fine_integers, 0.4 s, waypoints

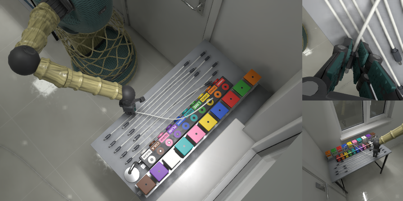R 693 -304 55, 5 -4 -100, 62 -78 6, 14. Base. Camera 1115 -548 1630, -23 22 -95, 74 67 -2
69321,-30380,5483,29140,10180,537,1425,0,0,0

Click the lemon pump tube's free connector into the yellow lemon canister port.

75219,-23912,13205,27557,7320,6193,0,5,0,6
